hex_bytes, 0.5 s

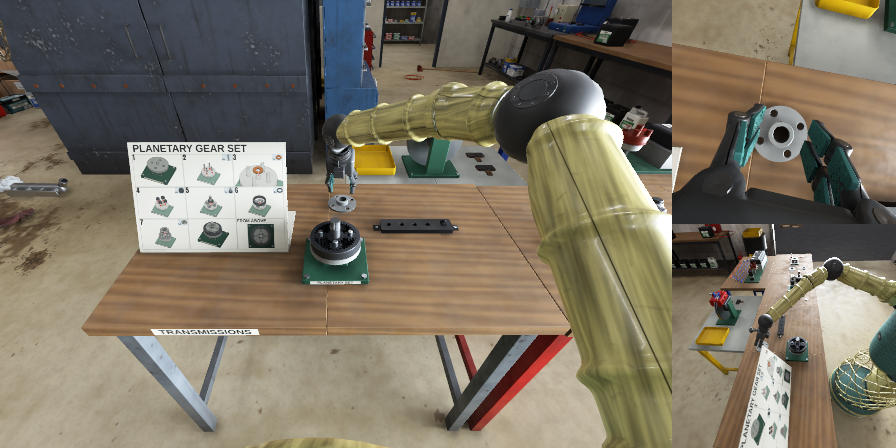R 19 521 829, 5 93 36, 99 0 -14, 58. Base. Camera 1449, 0 64 77, 100 0 0

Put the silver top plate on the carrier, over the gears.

7DC8008A38008008007C0800800800
